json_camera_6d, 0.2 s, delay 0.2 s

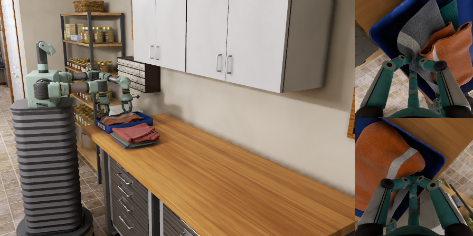R -550 -14 2544, 7 98 16, -54 -10 84, 1, tips 0 -9 144, 3 0 146, -13 5 145. L -388 -46 2651, 10 99 11, 54 4 -84, 8, tips 0 13 147, 12 -6 148, -7 -6 148. Base. Camera 765, 1 -96 -28
{"right": {"position": [-0.550, -0.014, 2.544], "rotation": [-0.839, 0.143, -0.526, -0.540, -0.099, 0.836], "gripper": 0.001, "thumb": [0.000, -0.009, 0.144], "index": [0.003, 0.000, 0.146], "middle": [-0.013, 0.005, 0.145]}, "left": {"position": [-0.388, -0.046, 2.651], "rotation": [0.838, -0.144, 0.526, 0.536, 0.037, -0.844], "gripper": 0.008, "thumb": [0.000, 0.013, 0.147], "index": [0.012, -0.006, 0.148], "middle": [-0.007, -0.006, 0.148]}, "base": [0.000, 0.000, 0.000]}

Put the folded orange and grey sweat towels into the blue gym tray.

{"right": {"position": [-0.551, -0.013, 2.542], "rotation": [-0.839, 0.143, -0.526, -0.541, -0.099, 0.835], "gripper": 0.015, "thumb": [0.000, 0.005, 0.136], "index": [-0.021, -0.012, 0.126], "middle": [0.011, -0.006, 0.130]}, "left": {"position": [-0.388, -0.044, 2.651], "rotation": [0.838, -0.141, 0.527, 0.539, 0.064, -0.840], "gripper": 0.022, "thumb": [0.000, -0.009, 0.134], "index": [-0.017, 0.009, 0.127], "middle": [0.020, 0.012, 0.126]}, "base": [0.000, 0.000, 0.000]}
